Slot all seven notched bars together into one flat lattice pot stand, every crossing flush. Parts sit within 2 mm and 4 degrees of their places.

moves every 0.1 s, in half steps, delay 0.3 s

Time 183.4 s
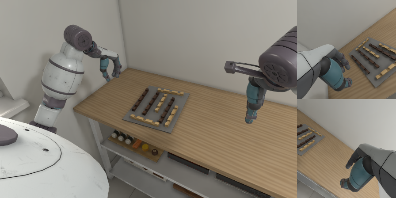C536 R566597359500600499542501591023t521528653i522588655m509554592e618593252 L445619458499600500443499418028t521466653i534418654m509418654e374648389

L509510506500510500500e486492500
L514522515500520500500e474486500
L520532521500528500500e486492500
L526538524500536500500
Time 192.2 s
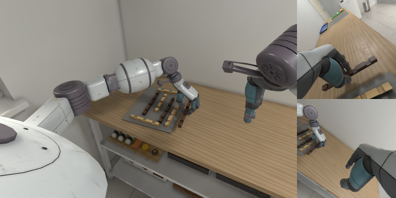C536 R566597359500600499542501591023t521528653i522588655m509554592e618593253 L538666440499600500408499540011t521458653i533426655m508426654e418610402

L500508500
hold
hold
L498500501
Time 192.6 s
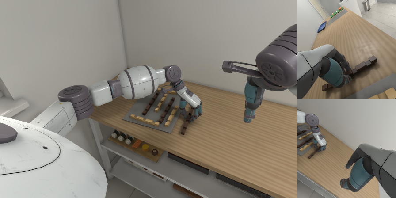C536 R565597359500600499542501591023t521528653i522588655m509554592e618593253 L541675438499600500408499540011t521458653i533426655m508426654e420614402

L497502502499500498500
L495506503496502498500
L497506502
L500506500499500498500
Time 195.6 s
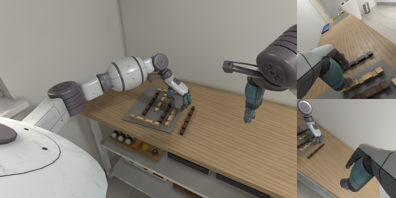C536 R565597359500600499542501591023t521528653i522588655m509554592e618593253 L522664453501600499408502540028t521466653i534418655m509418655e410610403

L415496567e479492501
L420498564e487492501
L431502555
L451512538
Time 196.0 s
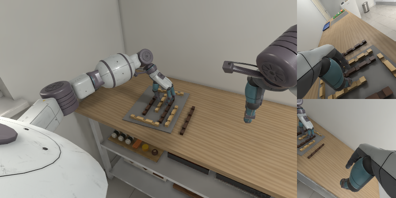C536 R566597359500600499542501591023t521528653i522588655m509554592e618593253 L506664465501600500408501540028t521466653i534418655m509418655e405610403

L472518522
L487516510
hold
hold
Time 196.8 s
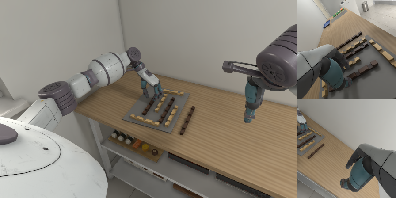C536 R566597359500600499542501591023t521528653i522588655m509554592e618593253 L492666476500600500408500540028t521466653i534418655m509418655e403610404

hold
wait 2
L498520501500498500500
L497538499
L497542499
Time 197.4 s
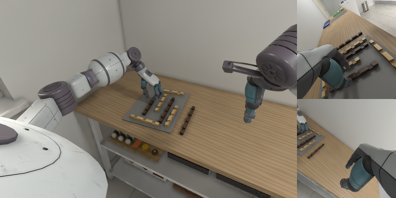C536 R566597359500600499542501591023t521528653i522588655m509554592e618593253 L492666476500600500408500540028t521466653i534418655m509418655e403610403

L498530501
L500516500
hold
hold
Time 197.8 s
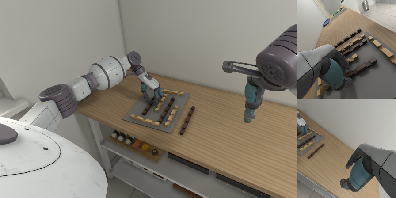C536 R566597359500600499542501591023t521528653i522588655m509554592e618593253 L492674476500600500408500539028t521466653i534418655m509418655e403614403

hold
L500502500t500498500i500502500m500502500
L500504500t500495500i500506500m500506500
L500504500t500491500i500509500m500509500
Lt500490500i500506500m500506500
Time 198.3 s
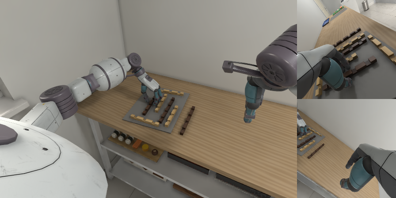C536 R566597359500600499542501591023t521528653i522588655m509554592e618593253 L492674476500600500408500539028t521466653i534418655m509418655e403615403

Lt500496500i500506500m500506500
L500496500t500499499i500502499m500502499
L500474500t501495498i499504499m500504498e497480502
L505452497t501488496i499505498m500505497
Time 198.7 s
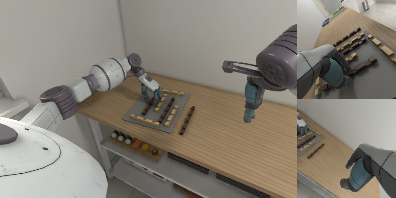C536 R566597359500600499542501591023t521528653i522588655m509554592e618593253 L492675476500600500408500539014t521459654i534425655m509425655e403615403

L533446477501500502500t501487496m500505497
L561464455t501487497i499507498m500506498
L582480442t501488497e517492501
L589494438e522494501
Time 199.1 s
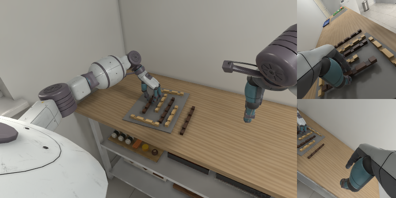C536 R565597359500600499542501591023t521528653i522588655m509554592e618593253 L493668476500600500408500539012t522459653i534427655m509427654e402611403

L590500437500502500500m499506497e533500501
L588502436e538504500
L590500437e538502497
L589500435e543502497
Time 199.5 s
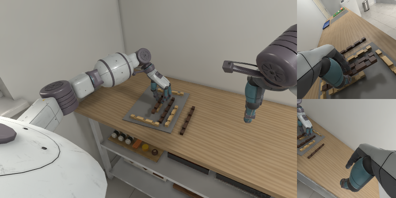C536 R566597359500600499542501591023t521528653i522588655m509554592e618593253 L508664465499600500408499539011t522458653i534427655m509427655e405609403

L590500437e546500495
L589500438500502500500e552500493
L588502436e554500492
L587504439e552500489
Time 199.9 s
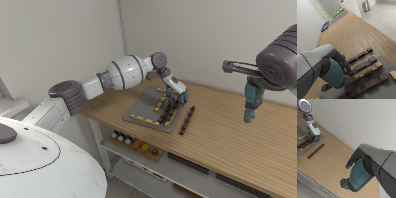C536 R565597359500600499542501591023t521528653i522588655m509554592e618593253 L527664451499600500408499540011t522459653i534427655m509427654e414610403

L571520451
L549540465502502499500
L524550482
L508542495
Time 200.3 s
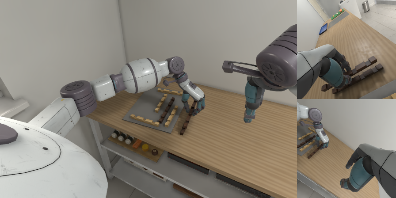C536 R566597359500600499542501591023t521528653i522588655m509554592e618593253 L546665438498600500409499541011t522459653i534427655m509427654e426609401

L498524501
hold
hold
hold
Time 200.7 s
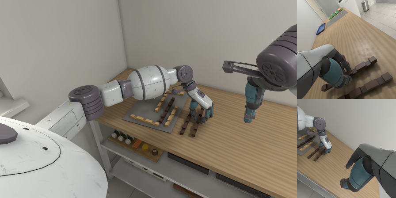C536 R566597359500600499542501591023t521528653i522588655m509554592e618593253 L553673433498600501409498541011t522459653i534427655m509427654e431614400

L500506500496502500500
L500512500493504500500
L500514500
L500508500
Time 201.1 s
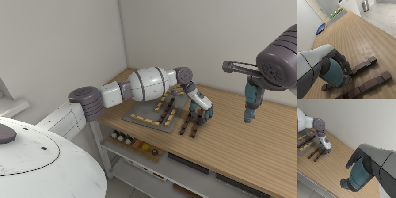C536 R566597359500600499542501591023t521528653i522588655m509554592e618593253 L553674433499600501409499541011t522459653i534427655m509427654e431615400

hold
hold
hold
hold
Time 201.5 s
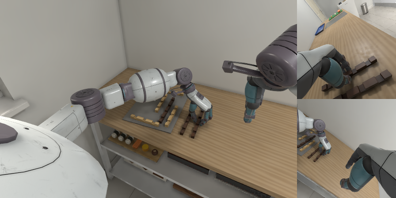C536 R566597359500600499542501591023t521528653i522588655m509554592e618593253 L553676433499600497410500543011t522459653i534427655m509427654e432617399

L500504500499502503500
hold
L500504500500502500500
hold
hold
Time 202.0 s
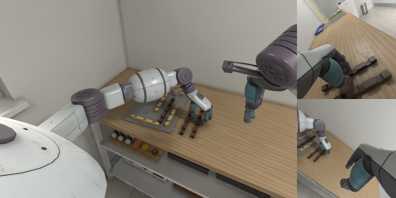C536 R565597359500600499542501591023t521528653i522588655m509554592e618593253 L552676433498600497410500544011t522459653i534427655m509427654e433617399

L500502500t500490497i499505498m500504499
Lt500497499i500502499m500501499
L500500500t500501500i500499500m500499500
hold
Lt500501500i500499500m500499500
L500498500i500499500m500499500
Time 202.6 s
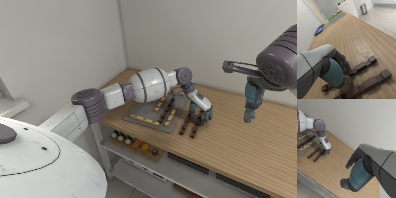C536 R566597359500600499542501591023t521528653i522588655m509554592e618593253 L552676433499600497410500544014t522460653i534426655m509426654e433617399

L500492500t500503500i500497500m500497500
L500484500t500507500i500492500m500493500e497486502
L497462502t500506500e493476504
L488444507t500503500i500495500m500495500e488468507
L461448524500498500500e467472511
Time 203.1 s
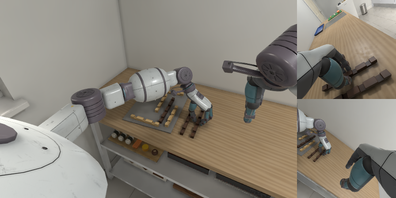C536 R566597359500600499542501591023t521528653i522588655m509554592e618593253 L552675433499600497410500544021t521463653i534422655m509423654e433616399

L431464545e446482512
L412482559502498499500e436492514
L410494563502498499500e436498511
L410498563e438498506
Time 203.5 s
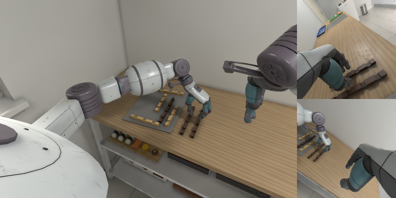C536 R566597359500600499542501591023t521528653i522588655m509554592e618593253 L547666436499600498410500543029t521466653i534417655m509418654e430611400

L412496559500498500500
L417496556
L426502548500498500500
L448510534
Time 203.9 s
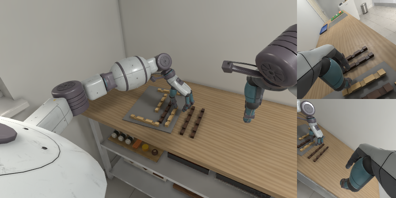C536 R566597359500600499542501591023t521528653i522588655m509554592e618593253 L525663451500600499409500542029t521466653i534417655m509418654e413610403

L469520522501498502500
L487514510
hold
hold
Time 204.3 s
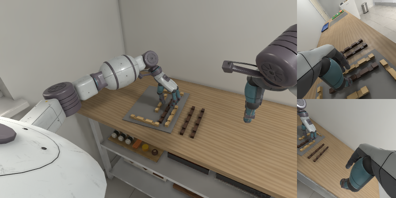C536 R565597359500600499542501591023t521528653i522588655m509554592e618593253 L514665459500600499409501541029t521466653i534417655m509418654e407611403

L502500499
L500502500e497494499
L502514499e496500498
L502524499502500499500e497510499
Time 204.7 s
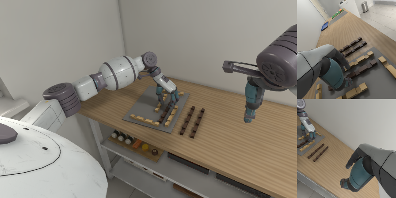C536 R566597359500600499542501591023t521528653i522588655m509554592e618593253 L513666459500600500409500541029t521466653i534417655m509418654e407612403

L502528499e499516498
L500522500e499510498
L500516500
L500512500
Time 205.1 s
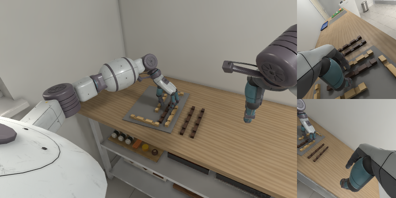C536 R566597359500600499542501591023t521528653i522588655m509554592e618593253 L513670459500600500409500541029t521466653i534417655m509418654e406612403

L500510500
L500508500
L500506500
hold
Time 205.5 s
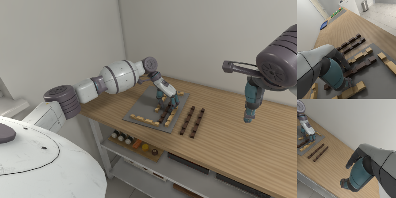C536 R566597359500600499542501591023t521528653i522588655m509554592e618593253 L513673459500600500409500541029t521466653i534417655m509418654e406614403

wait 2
L500502500t500495500i500504500m500503500
L500504500t500492500i500508500m500507500
L500504500t500492500i500511500m500510500
Li500506500m500505500
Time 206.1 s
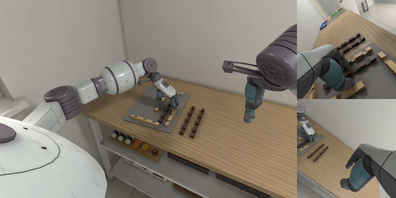C536 R566597359500600499542501591023t521528653i522588655m509554592e618593253 L513674459500600501409500541027t521466653i534418655m509418654e407615403

Lt500496500i500505500m500505500
L500498500t500496499i500502499m500501499
L500476500t501492497i499504498m500503498
L505454497t501487495i499506497m500505497
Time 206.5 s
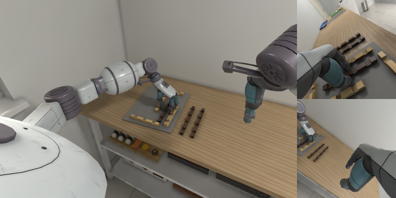C536 R566597359500600499542501591023t521528653i522588655m509554592e618593253 L513674459500600501409500541014t521460654i534426655m509426655e407615403

L532446480t501487496e511472503
L562458459i499507498e530476503
L582478447e545488500
L590492444500502500500e556492498
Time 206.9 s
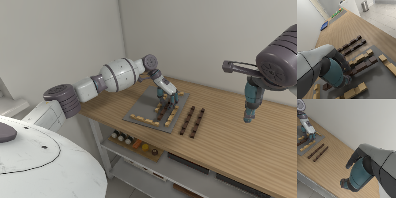C536 R565597359500600499542501591023t521528653i522588655m509554592e618593253 L514668459500600501409500541012t521458653i534427654m509426654e406613403

L592502443500502500500
L592500443
L589500442
L590500444e564494489
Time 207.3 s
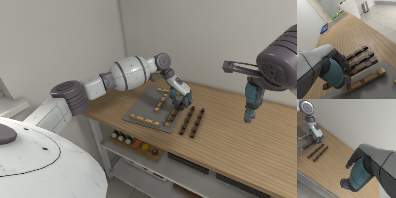C536 R566597359500600499542501591023t521528653i522588655m509554592e618593253 L534664446500600500409500542011t521458653i534427655m509426654e418610403

L592500443500502500500e568492484
L588504445e568498481
L570524457502502499500e553510483
L544544473
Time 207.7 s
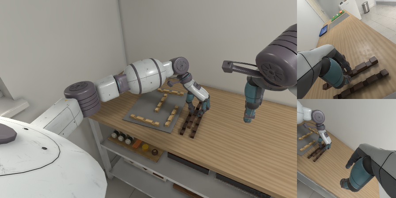C536 R565597359500600499542501591023t521528653i522588655m509554592e618593253 L551664435499600500409499542011t521458653i534427655m509426654e428610401

L520550487
L507544496
L500526500
hold
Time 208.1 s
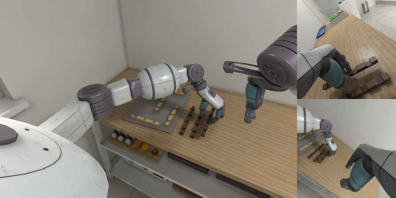C536 R566597359500600499542501591023t521528653i522588655m509554592e618593253 L564670427499600501410499543011t521458653i534427655m509426654e441611397

hold
L498504501500496500500
L497510502500492500500
L497512502
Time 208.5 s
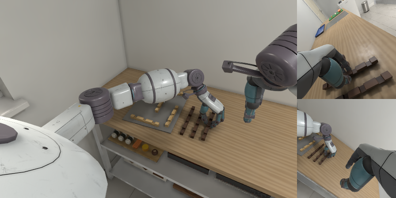C536 R566597359500600499542501591023t521528653i522588655m509554592e618593253 L565675427500600501410500543011t521458653i534427655m509426654e442615396

L499508498t502488497m499506498
L501504497
hold
hold
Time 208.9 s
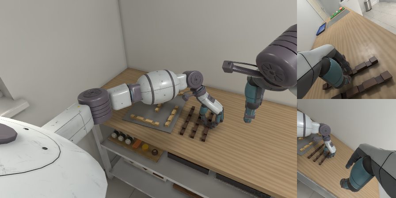C536 R565597359500600499542501591023t521528653i522588655m509554592e618593253 L564676427500600501408500540011t521458653i534427655m509426654e440616397

hold
L502504499
L503504498500502500500
hold
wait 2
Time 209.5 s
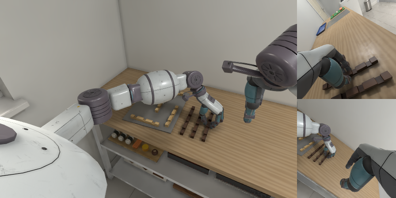C536 R565597359500600499542501591023t521528653i522588655m509554592e618593253 L564676427500600501408500540011t521459653i534428654m509427654e440616397

L501504497
L502504496500502500500
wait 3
L502502499t501493498i499503499m500502499
Lt500501500i500501500m500501500
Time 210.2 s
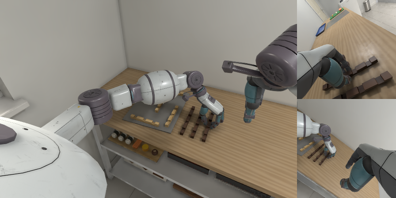C536 R565597359500600499542501591023t521528653i522588655m509554592e618593253 L565676427500600501409500541012t521459653i534428654m509427654e441616397

L502500499i500499500m500499500
hold
Lt500500499i500498500m500498500
L499498498t500501500
L499492498t500505500i500495500m500495500
L498484501t500506500i500492500m500493500
L497462502t500504500e496476505
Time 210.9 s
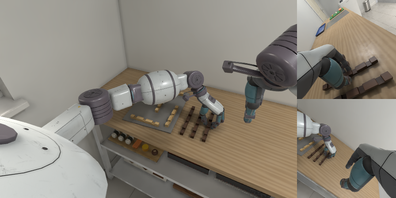C536 R566597359500600499542501591023t521528653i522588655m509554592e618593253 L565676427500600501409500541015t521461653i534426655m509425654e441616397

L486444504e485468510
L451446512e448470518
L413464523e414482525
L392482532e399496523
